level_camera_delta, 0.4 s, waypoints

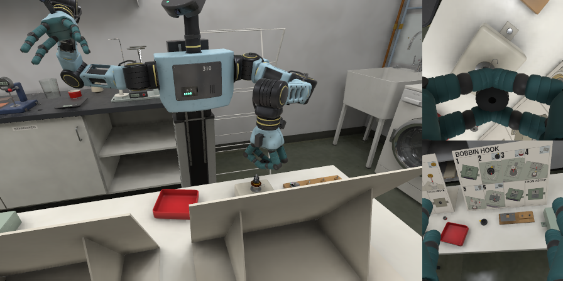R -399 41 625, 23 51 -83, -97 14 -18, 112, tips 19 -66 131, 19 66 131, -19 66 131, -19 -66 131. L 140 376 541, 0 100 0, 72 0 -69, 0, tips 19 4 108, 19 -4 109, -19 -4 108, -19 3 107. Base. Camera 485, -2 46 89, 100 4 0

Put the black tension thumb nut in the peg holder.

R501500500500500500500 L593502526500600500500t500498498i500504497m500504498r500497498 B500500500
